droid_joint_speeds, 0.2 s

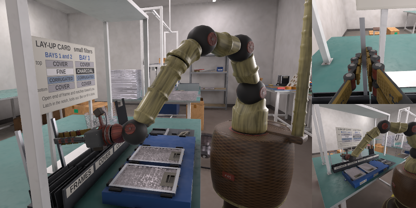R joints 6 29 46 67 -122 57 -32, 825 -286 909, 61 -78 -15, -79 -62 0, 8. Torso joints 105. Base. Camera 1003 461 1152, -63 -76 -17, -77 64 -2

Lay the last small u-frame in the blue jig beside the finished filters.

[0.02, -0.20, -0.11, 0.10, 0.10, -0.12, -0.21, 0.95, 0.000, 0.000, 0.000, 0.00]
